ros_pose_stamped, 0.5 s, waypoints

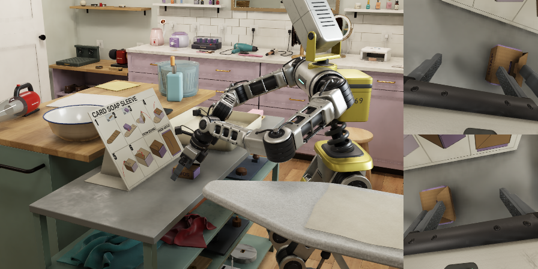R 499 -11 61, 45 -22 -86, -40 -92 2, 110. L 554 144 51, 47 -19 -86, -40 -92 -2, 110. Base. Camera 537 1694 702, -3 -95 -32, -100 3 0
right_pose: {position: {x: 0.4992, y: -0.0108, z: 0.0606}, orientation: {x: 0.945, y: -0.195, z: 0.254, w: 0.064}}
right_gripper: {position: 0.1100}
left_pose: {position: {x: 0.5542, y: 0.1440, z: 0.0509}, orientation: {x: 0.944, y: -0.201, z: 0.259, w: 0.046}}
left_gripper: {position: 0.1099}
base: {forward: 0.0000, left: 0.0000, turn_left: 0.000}

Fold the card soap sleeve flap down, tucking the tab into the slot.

right_pose: {position: {x: 0.5013, y: -0.0058, z: 0.0567}, orientation: {x: 0.946, y: -0.193, z: 0.253, w: 0.065}}
left_pose: {position: {x: 0.5547, y: 0.1450, z: 0.0487}, orientation: {x: 0.944, y: -0.201, z: 0.258, w: 0.042}}
left_gripper: {position: 0.1100}
